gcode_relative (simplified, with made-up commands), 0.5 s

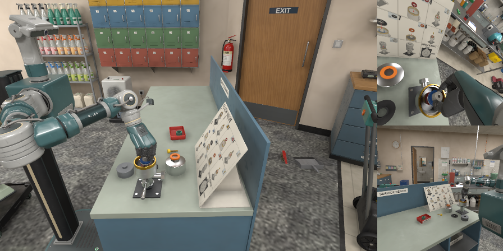R 531 -246 172, -17 13 -98, 75 -62 -22, 9, tips 16 30 124, 16 64 125, 7 44 63, -10 42 56, -22 41 51. Base. Camera 699 -909 648, 0 89 -46, 100 0 -1

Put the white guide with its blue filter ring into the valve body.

G91 G1 X0.9 Y-0.3 Z-8.5 A-0.8 B-0.3 C0.0 S0.0
